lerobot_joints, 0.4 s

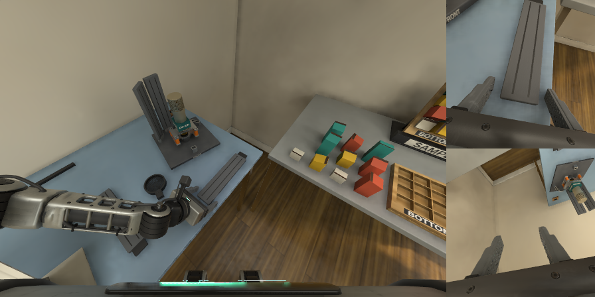R joints 135 58 -110 55 128 -85 142, 537 -407 533, 53 46 -71, -64 76 1, 59. L joints 48 46 -108 124 -11 -52 78, 328 66 16, 56 -43 -71, -61 -79 0, 82. Torso joints 468. Base. Head 0 50. Camera 117 0 536, 64 0 -77, 0 -100 0
{"right_j1.pos": 135.3, "right_j2.pos": 57.5, "right_j3.pos": -110.1, "right_j4.pos": 55.3, "right_j5.pos": 128.5, "right_j6.pos": -85.0, "right_j7.pos": 142.4, "right_grip.pos": 54, "left_j1.pos": 48.5, "left_j2.pos": 46.4, "left_j3.pos": -108.4, "left_j4.pos": 123.8, "left_j5.pos": -10.8, "left_j6.pos": -51.8, "left_j7.pos": 77.9, "left_grip.pos": 75, "t1.pos": 467.7, "forward.pos": 0.0, "left.pos": 0.0, "turn_left.pos": 0.0, "pan.pos": 0.0, "tilt.pos": 49.9}

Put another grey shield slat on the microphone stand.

{"right_j1.pos": 135.3, "right_j2.pos": 57.5, "right_j3.pos": -110.1, "right_j4.pos": 55.3, "right_j5.pos": 128.5, "right_j6.pos": -85.0, "right_j7.pos": 142.4, "right_grip.pos": 54, "left_j1.pos": 48.4, "left_j2.pos": 46.3, "left_j3.pos": -108.4, "left_j4.pos": 123.7, "left_j5.pos": -10.8, "left_j6.pos": -51.8, "left_j7.pos": 77.9, "left_grip.pos": 44, "t1.pos": 467.7, "forward.pos": -0.1, "left.pos": 0.0, "turn_left.pos": 0.0, "pan.pos": 0.0, "tilt.pos": 49.9}
